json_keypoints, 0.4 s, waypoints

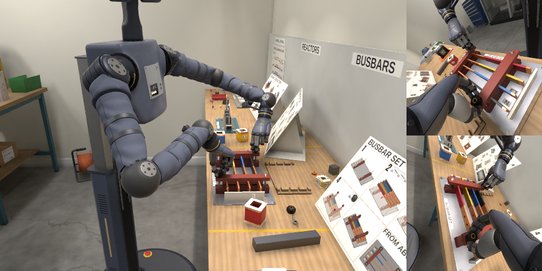R 366 -18 941, -1 -1 -100, 51 86 -1, 20, tips 14 29 124, 23 64 125, 5 63 125, -10 42 57, -22 42 51. L 481 241 941, 0 0 -100, 17 99 0, 22, tips 15 -29 124, 23 -67 125, 6 -65 125, -10 -43 56, -22 -42 51. Base. Camera 559 -986 1464, -24 90 -36, 97 25 -1
{"right": {"points": [366.6, -16.2, 1061.4, 355.8, -34.9, 941.7, 376.0, -0.8, 941.2], "thumb": [13.5, 29.0, 124.0], "index": [23.4, 64.5, 125.1], "middle": [5.4, 62.7, 124.6], "ring": [-9.8, 42.0, 56.6], "little": [-21.9, 41.7, 51.5]}, "left": {"points": [481.3, 240.1, 1060.7, 484.6, 261.0, 940.7, 477.6, 220.0, 940.6], "thumb": [15.3, -29.3, 124.2], "index": [23.5, -66.5, 125.4], "middle": [5.5, -65.4, 125.4], "ring": [-10.2, -42.8, 55.7], "little": [-21.9, -41.9, 51.0]}, "base": [0.0, 0.0, 0.000]}

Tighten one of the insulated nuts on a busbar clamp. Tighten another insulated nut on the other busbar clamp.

{"right": {"points": [364.0, -16.0, 1062.2, 352.1, -18.8, 942.2, 376.4, -14.8, 942.2], "thumb": [17.2, 43.8, 119.9], "index": [22.9, 58.0, 123.4], "middle": [5.5, 57.1, 122.5], "ring": [-10.6, 42.7, 56.0], "little": [-21.5, 41.5, 51.5]}, "left": {"points": [480.0, 240.9, 1060.6, 491.6, 247.7, 940.6, 468.6, 233.4, 940.6], "thumb": [16.2, -45.0, 119.7], "index": [22.5, -58.4, 123.4], "middle": [5.5, -57.7, 122.7], "ring": [-10.5, -43.4, 55.4], "little": [-21.3, -41.2, 50.8]}}
